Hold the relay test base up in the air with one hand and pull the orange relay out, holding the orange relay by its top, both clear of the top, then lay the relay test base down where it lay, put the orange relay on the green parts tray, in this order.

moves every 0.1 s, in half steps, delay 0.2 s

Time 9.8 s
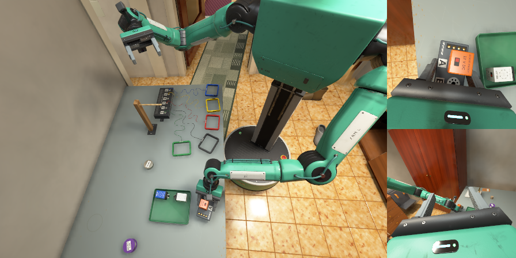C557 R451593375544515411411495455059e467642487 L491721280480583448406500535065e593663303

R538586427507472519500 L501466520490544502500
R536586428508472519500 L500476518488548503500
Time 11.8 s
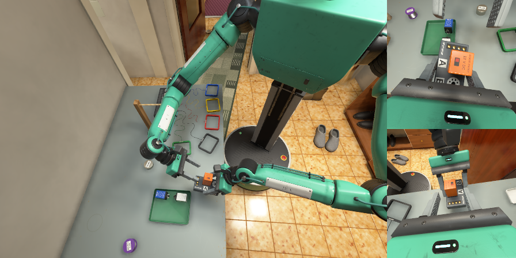C557 R484678307572566476487479403056e465654411 L491700299427569496514521597065e615639273

hold
R502498501
hold
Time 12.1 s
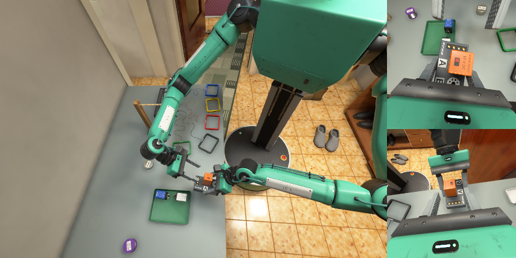C557 R484678307571566476486479403056e465654411 L491700299427569496514521597065e615639273

R505496503
L501496504
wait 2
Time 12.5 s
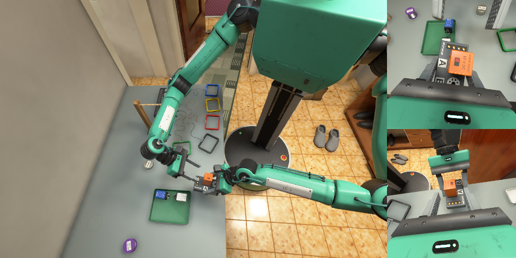C557 R484677307571566476486479403056e465654411 L491700299427569496514521597065e615639273

L502498501
hold
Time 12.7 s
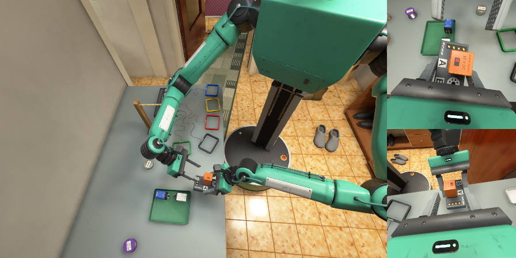C557 R484677307571566476486479403056e465654411 L491699299427569496514521597065e615639273

R511506502
R523522501
R534536498498502500500
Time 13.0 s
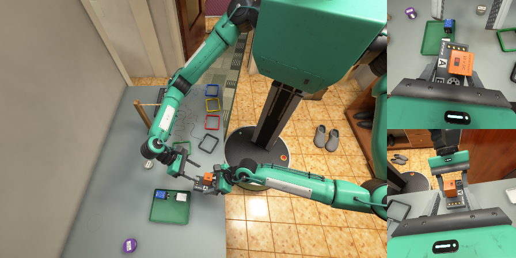C557 R485678307571566476486479403056e465655411 L491700299427569496514521597065e615639273

R544544494
R541540492500502500500
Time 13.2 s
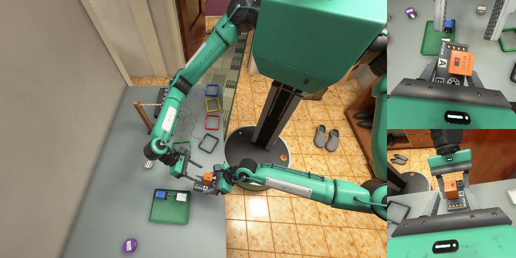C557 R488682307571566475486479403056e467657412 L491700299427569496514521597065e615639273

R529526493
R518514496
